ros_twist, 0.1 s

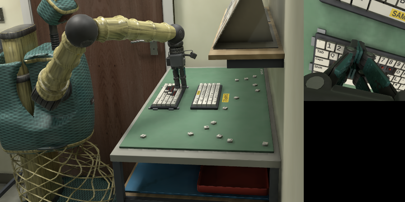R 664 -148 48, 7 -1 -100, -9 -100 0, 0. Base. Camera 805 -1936 600, -14 93 -33, 99 13 -7

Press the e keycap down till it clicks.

twist: {linear: {x: 0.001, y: 0.004, z: -0.036}, angular: {x: 0.00, y: 0.00, z: 0.00}}
gripper: {position: 0.000}
cmd_vel: {linear: {x: 0.000, y: 0.000}, angular: {z: 0.00}}
